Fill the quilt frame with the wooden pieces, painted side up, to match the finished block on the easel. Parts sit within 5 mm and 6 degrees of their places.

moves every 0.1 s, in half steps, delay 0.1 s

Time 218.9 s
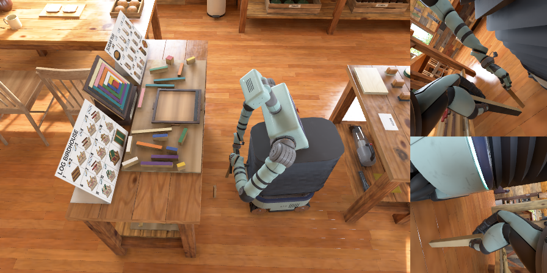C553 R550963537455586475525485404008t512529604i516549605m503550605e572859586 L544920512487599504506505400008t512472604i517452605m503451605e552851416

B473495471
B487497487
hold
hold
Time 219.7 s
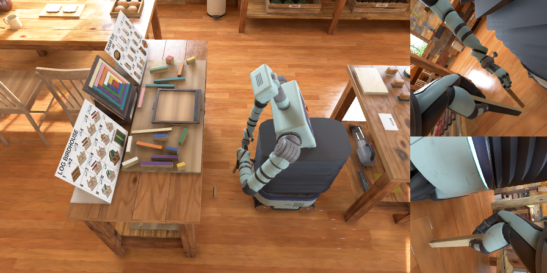C553 R562963545454586478519485403008t512529604i516549605m503550605e593859594 L554920520488599505499505400008t512472604i517452605m503451605e557851426

R497480506501500499500 L499492480
R492460515503502497500 L498488458
R488438525503502497500 L497484432
R486420530501504496500 L495480414
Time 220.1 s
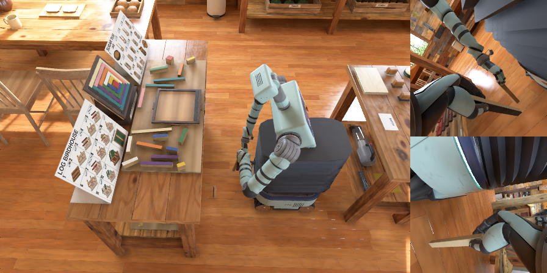C553 R561957547455587480518486402008t512529604i516549605m503550605e593856600 L554919513488599505499505400008t512472604i517452605m503451605e557850422

R485412532503504494500 L493478407
R482412532503504494500 L494478405499500501500i500511496m501506497
R482412532503502494500 L494478405
R483412533503502494500 L494478405
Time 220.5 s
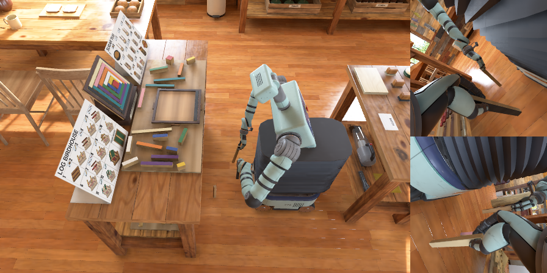C553 R558939554458589484514488402008t512529604i516549605m503550605e591842617 L552914493487599504499504400008t512472604i517452605m503451605e558841404

R483412533503504494500 L494478405500502500500
R482412535503504494500 L494478405
R482414535503504494500 L493478407499500501500
R483418531503504494500 L493480410
